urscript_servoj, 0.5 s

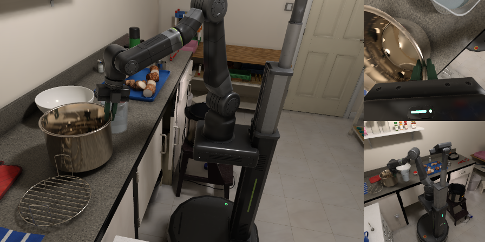R joints -43 26 82 -2 60 100, 486 302 1139, 16 11 -98, -81 -55 -19, 11. Torso joints 530. Base. Camera 154 1137 1640, 7 -86 -50, -99 -11 6
servoj([-0.7558, 0.4611, 1.4331, -0.0384, 1.0545, 1.7427])
rq_move(230)
set_torso([0.530])
set_base([0.000, 0.000, 0.0000])

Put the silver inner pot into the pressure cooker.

servoj([-0.7294, 0.3949, 1.2570, -0.0289, 1.2951, 1.7130])
rq_move(255)
